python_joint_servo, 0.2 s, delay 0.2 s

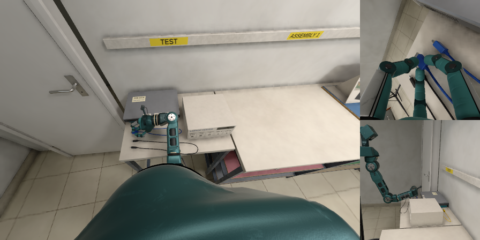R joints 13 17 93 88 -90 110, 512 122 854, 18 72 -67, -16 -65 -74, 14, tips 0 -11 153, 15 9 155, -15 9 155. Torso joints 583. Base. Head -17 55. Camera 99 -21 1467, 55 -17 -82, -30 -96 0
arm.servo_j([0.234, 0.288, 1.630, 1.530, -1.571, 1.916])
arm.gripper.move(0.014)
arm.move_thumb(0.000, -0.011, 0.153)
arm.move_index(0.015, 0.009, 0.155)
arm.move_middle(-0.015, 0.009, 0.155)
torso.move(0.583)
base.move(0.000, 0.000, 0.000)
head.move(-0.300, 0.960)

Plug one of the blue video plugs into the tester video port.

arm.servo_j([0.394, 0.156, 1.898, 1.485, -1.577, 2.076])
arm.gripper.move(0.013)
arm.move_index(-0.014, -0.008, 0.134)
arm.move_middle(0.015, -0.009, 0.134)
head.move(-0.297, 0.959)
